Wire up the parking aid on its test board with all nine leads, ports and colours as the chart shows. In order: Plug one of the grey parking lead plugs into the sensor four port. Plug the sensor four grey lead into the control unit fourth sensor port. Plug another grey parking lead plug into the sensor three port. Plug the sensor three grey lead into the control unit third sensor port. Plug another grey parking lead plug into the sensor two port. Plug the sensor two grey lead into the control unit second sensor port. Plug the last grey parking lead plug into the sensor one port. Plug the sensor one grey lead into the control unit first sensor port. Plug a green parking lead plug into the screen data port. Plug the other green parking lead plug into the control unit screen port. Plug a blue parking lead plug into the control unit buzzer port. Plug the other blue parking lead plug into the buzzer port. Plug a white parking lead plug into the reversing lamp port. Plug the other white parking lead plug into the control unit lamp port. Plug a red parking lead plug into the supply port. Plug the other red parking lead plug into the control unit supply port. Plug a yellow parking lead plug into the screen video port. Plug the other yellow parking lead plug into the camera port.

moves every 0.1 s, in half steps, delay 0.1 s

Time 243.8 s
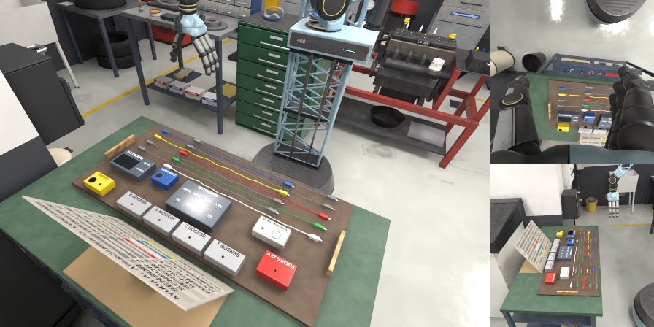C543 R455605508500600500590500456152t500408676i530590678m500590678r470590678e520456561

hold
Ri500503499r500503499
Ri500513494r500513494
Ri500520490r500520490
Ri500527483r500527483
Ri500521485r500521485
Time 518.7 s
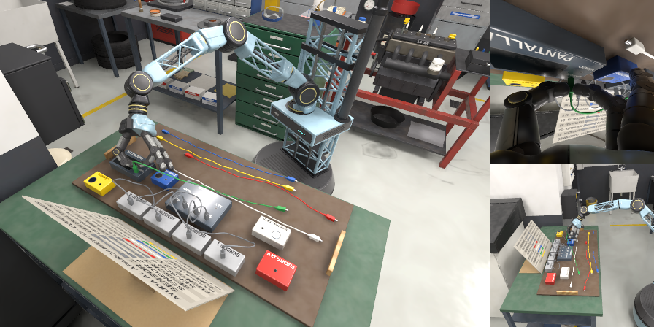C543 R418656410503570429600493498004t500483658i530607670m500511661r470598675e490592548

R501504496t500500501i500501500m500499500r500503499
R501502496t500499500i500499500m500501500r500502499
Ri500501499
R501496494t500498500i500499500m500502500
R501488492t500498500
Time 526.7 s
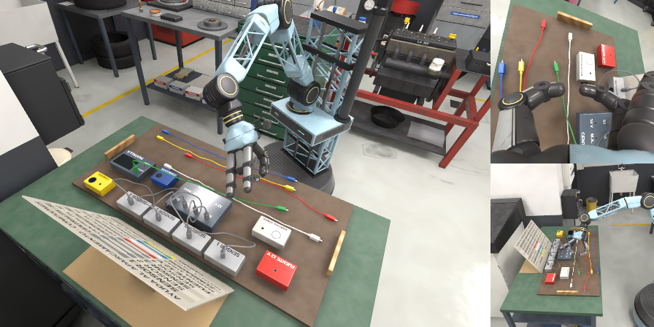C543 R527642384548570447445477420023t500476658i530623658m500522660r470622659e533564525

R569578478513516482500
R547566486508508491500
R530552491503504494500
R515528497
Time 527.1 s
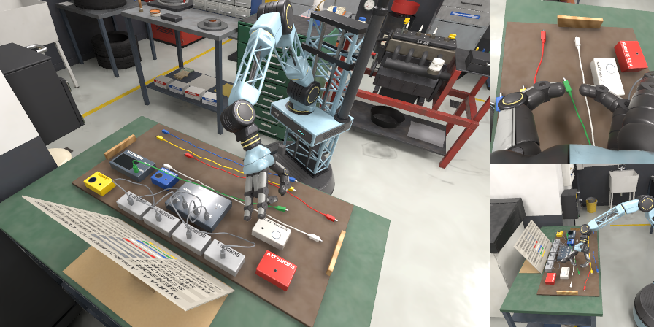C543 R538656380550569448437488423023t500476658i530623658m500522660r470622659e533567520

hold
hold
hold
hold
R500500500
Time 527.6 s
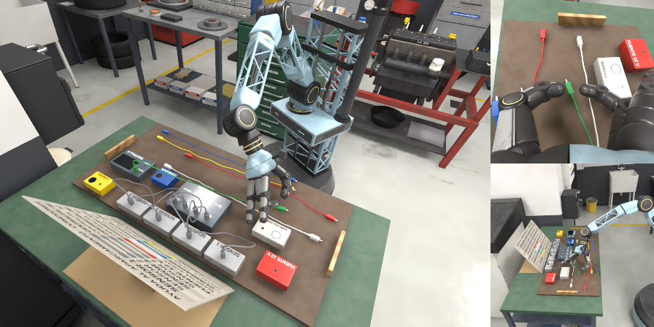C543 R539658380551569448437488423023t500476658i530623658m500522660r470622659e532567520

R500502500500502500500
R502518500500508500500
R504534501500512500500
R504542501
R500536500
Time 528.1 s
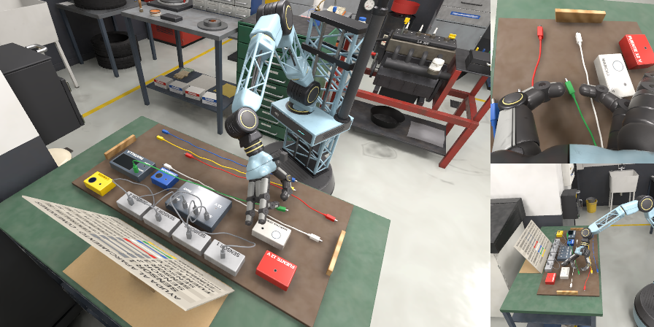C543 R539662380548569445433488427023t500476658i530623658m500522660r470622659e532567520

R500522500
R500508500
Rr500502498
Rr500503498
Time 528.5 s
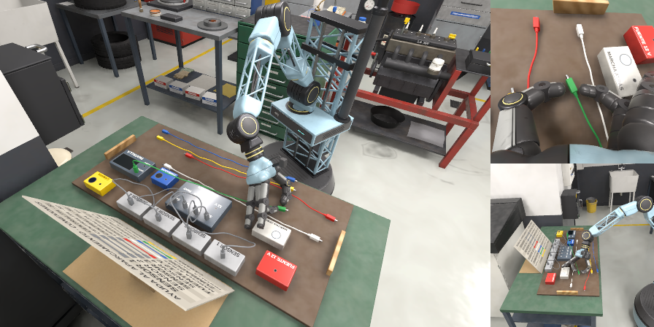C543 R539666380547569445433488427023t500476658i530623658m500522660r470623659e531568519

Rr500503497
Rr500503497
Rt500501500m500498500
Rt500504500m500495500r500499500
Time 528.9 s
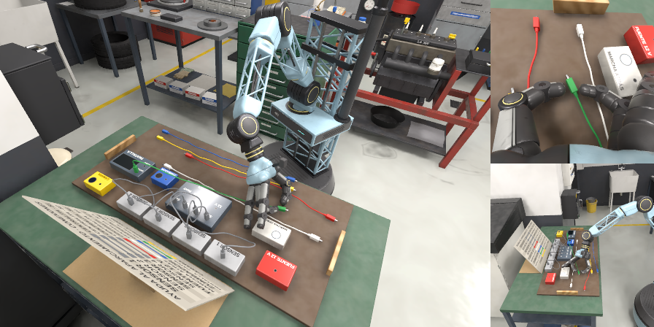C543 R539666380547569445433488427023t500476657i530623658m500522660r470625656e531568519

Rr500499501
Rt500504500m500495500
Rt500504500m500501500
hold
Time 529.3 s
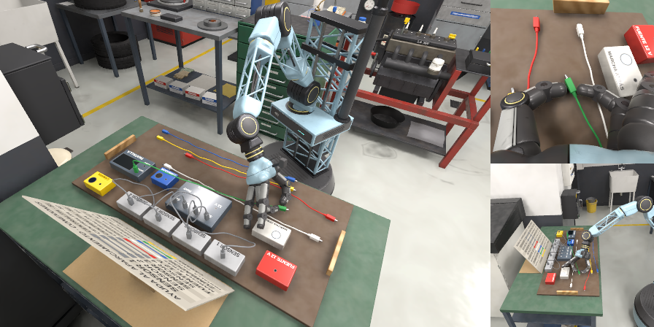C543 R539666380547569445433488427015t500479658i530623658m500517660r470625656e531568519

Rt500501499i500501499m500494498r500499501
Rt500506496i500498502m500484492r500494505
Rt500512493i500494505m500476487r500493506
R500500500500500500500t500513493i500491507m500480488r500493506
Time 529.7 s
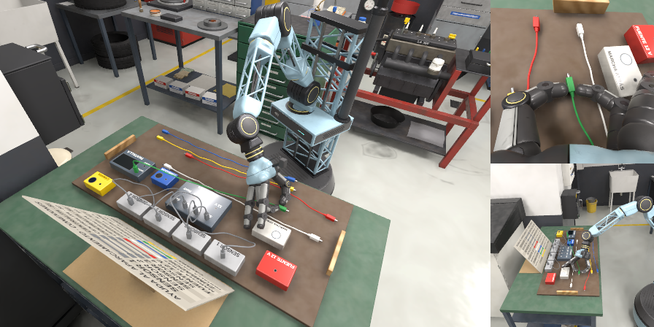C543 R539666380547569445433488427006t500482657i530622660m500511657r470624658e531568519

Rt500515492i500491507m500481489r500492506
R502494500i500494504m500480489r500492506
R500488500t500516491i500498502m500479488r500492506
R500480502m500478487r500492506
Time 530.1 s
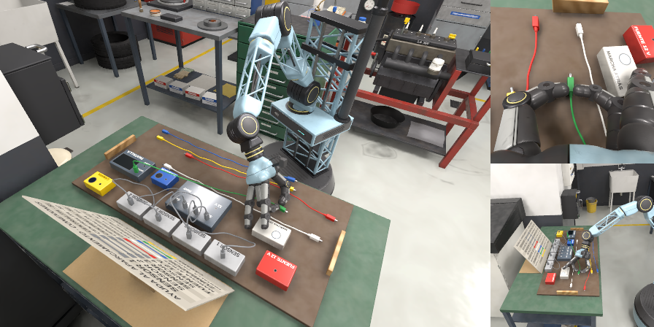C543 R539666380547569445433487427005t500483657i530609670m500511658r470620661e532568520

R498474502t500515491i500501499m500480488r500492505
R496468501t500511493i500497502m500484491r500492505
R496468499t500508495i500494504m500489495r500492505
R498474500i500496503m500490495r500492505e516490503
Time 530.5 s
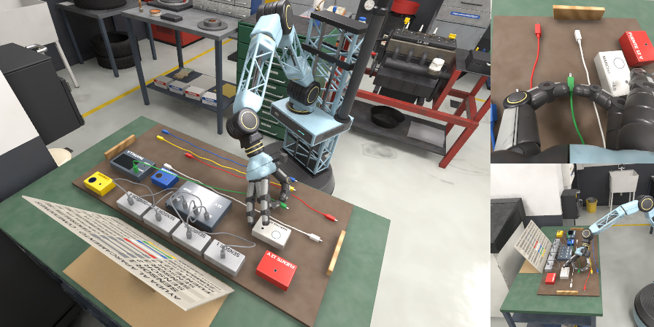C543 R538660380547569445433488427005t500483658i530607671m500511659r470608669e533566521

R500482500i500500499r500492505e514492502
R500490500i500503498r500491504
Rm500489494r500492504
Rt500510494m500486492
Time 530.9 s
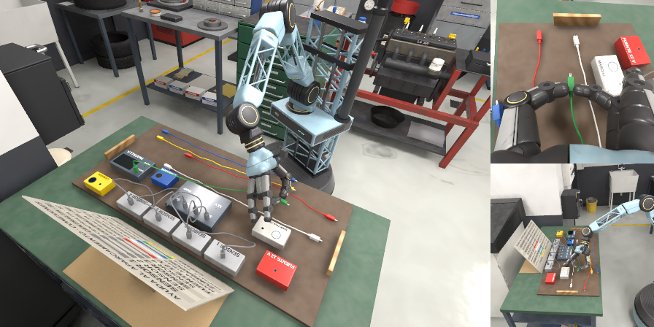C543 R538657380547569445433488427005t500483658i530603674m500511659r470599674e535565521

Rt500511493m500484491
R498498502
R487482502495492507500t500512493i500503498m500483491
R473462503489486516500
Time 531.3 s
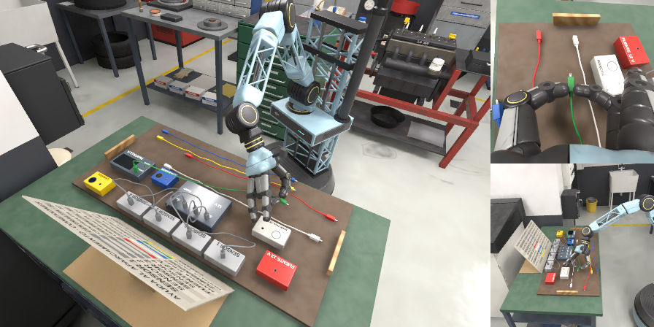C543 R538657380547569445433488427005t500483658i530605672m500511659r470598675e535565521

R456442506482478523500t500511494m500485492r500498501
R448430507477472528500
R440414508473466536500t500513492m500482490
R438402507473464540500t500514491m500480488
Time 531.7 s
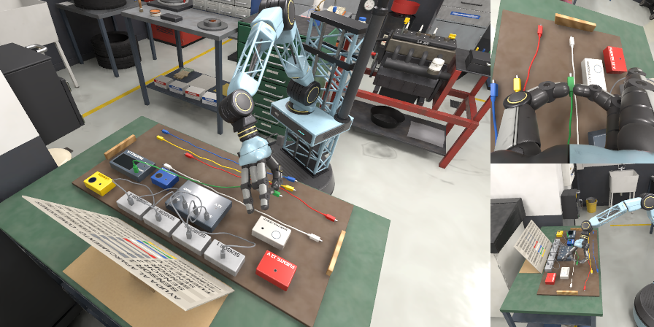C543 R528644381544569443450466420005t500483658i530605672m500511660r470594677e534562527

R440404508472464542500t500516490m500478486
R440416506472462542500m500477485
R440438506472462544500t500516489
R440462508474462544500
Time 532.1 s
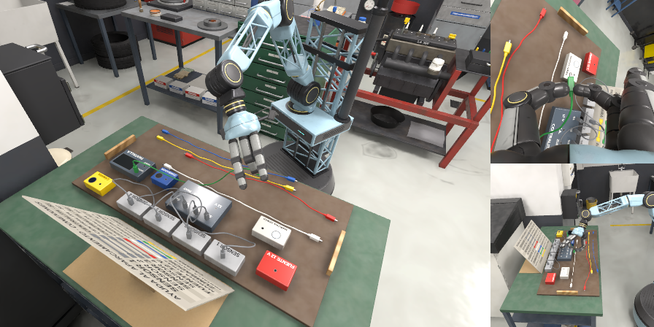C543 R516625383538570440487440421005t500483658i530605672m500511660r470594677e532561531

R442482508474462544500
R442494506476464544500
R442504506476464544500
R442508508478464545500
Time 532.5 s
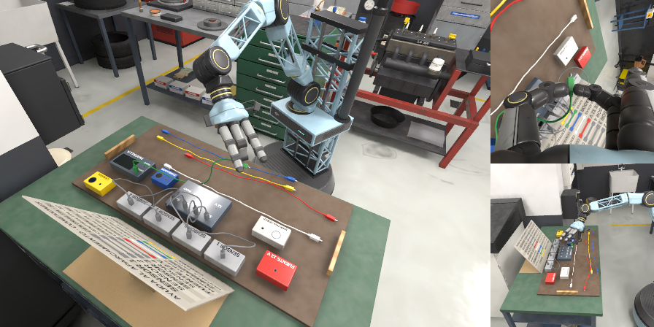C543 R505622384533570437524429433005t500483658i530605672m500511660r470594677e529562533

R442512508478464545500
R444514508478464547500
R442520508479464547500
R440526508481464547500
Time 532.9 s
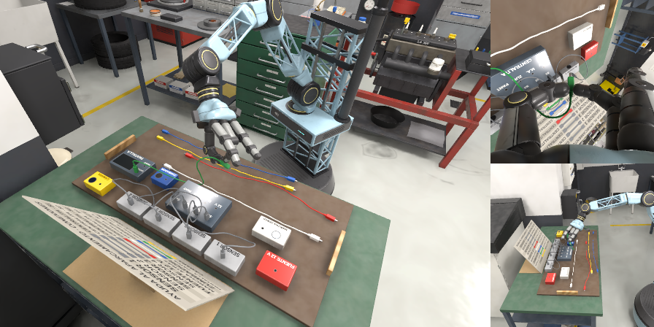C543 R491625386526570433566436460005t500483658i530605672m500511660r470594677e520566538

R440534508481462547500
R438544507481464547500
R435552509483464548500
R433560509483466548500
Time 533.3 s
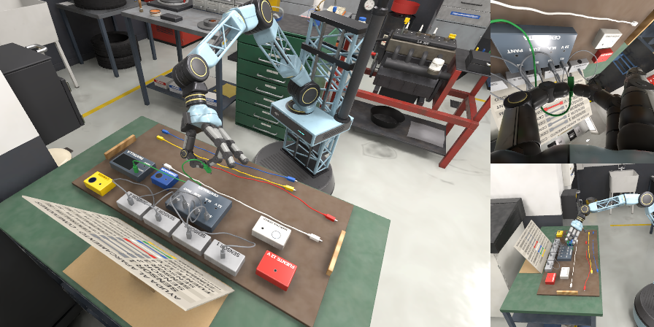C543 R478632387520569430591460488005t500483658i530605672m500511660r470594677e511572541

R433566509486470542500
R440566508490476535500
R457556504493484525500
R469544505496490513500e477524502
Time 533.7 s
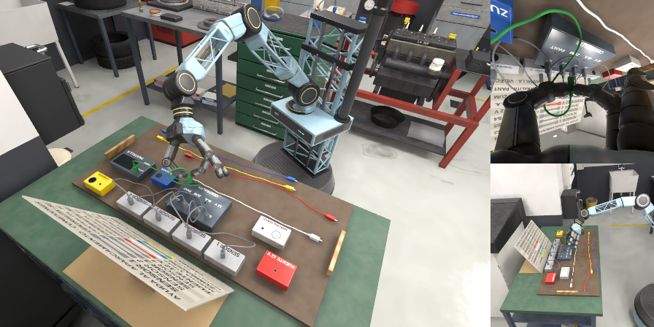C543 R465646389516568428599488510005t500483658i530605672m500511660r470594677e501580543

R485524503497496506500
R494510501t500515490m500479487
Rt500512492i500501499m500484491r500497501
Rt500509495m500489495r500496501
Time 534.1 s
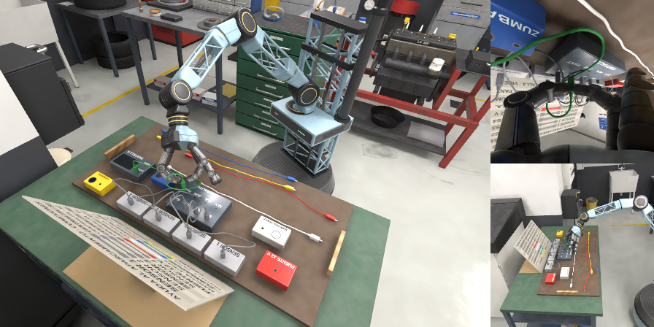C543 R462650389515567427599492513005t500483658i530605672m500511660r470594677e500582543

Rt500508495r500498500
Ri500505497r500501500
Rr500503499
hold
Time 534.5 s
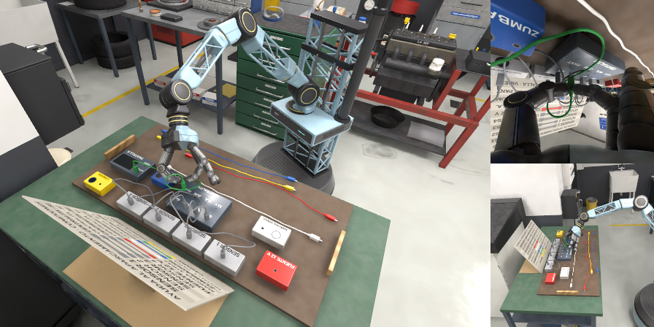C543 R462650389515567427599492513005t500483658i530603673m500511660r470593677e500582543

hold
R500508502
R500516502500498502500
R498520502
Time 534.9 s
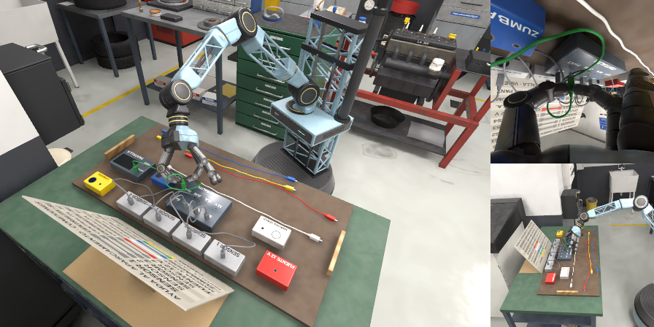C543 R462651389515567427599492513005t500483658i530607671m500511660r470594677e499582543

R498516502500500500500
R500512502
R502510500
Rt500510494i500501499m500487493r500501500
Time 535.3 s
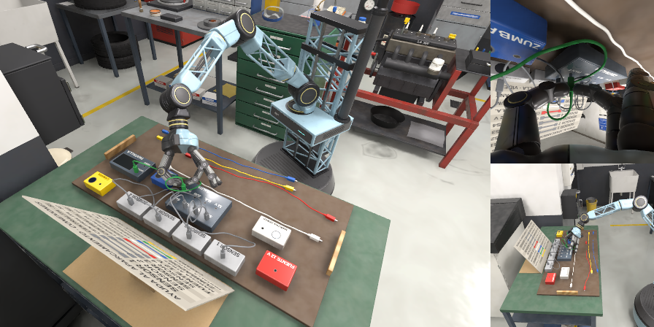C543 R462654389515567427599493513005t500483658i530607671m500511660r470594677e498583543

R500508500t500511493m500484491
R500506500t500512492m500482489
Rt500514491m500480487
Rt500515490m500477485
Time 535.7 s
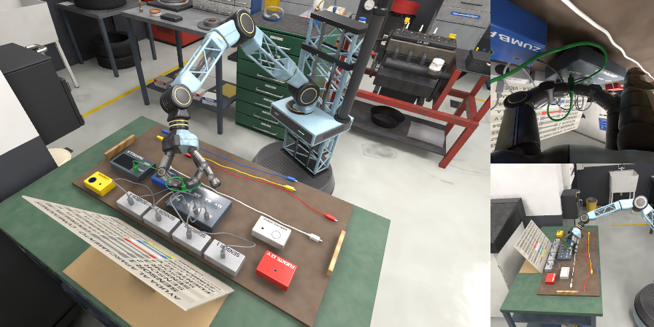C543 R462654389515567427599493513005t500484658i530604673m500512660r470595676e498583543

Rt500516490
hold
R502510498m500476484
R502512498
R502516498
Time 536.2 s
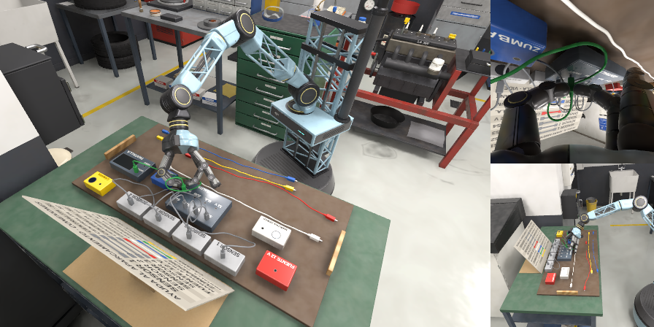C543 R462655389515567427599493513005t500484658i530603673m500512660r470595676e498583543

R502518498
R502520498
R503522496
hold
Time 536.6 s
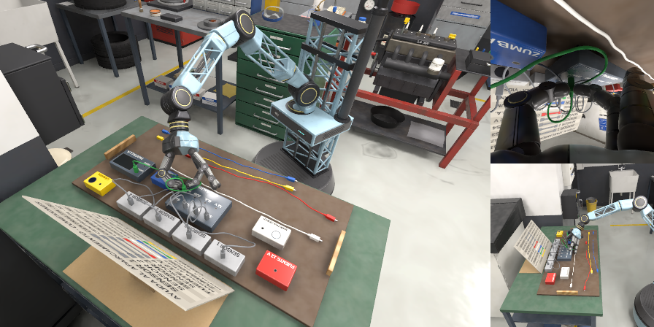C543 R462656389515567427599493513005t500484658i530603673m500512660r470595676e498584543

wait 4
R502508498t500508496i500502499m500487493
R502504498t500500501i500501500m500499500
R503502496t500499500m500501500
R500500500
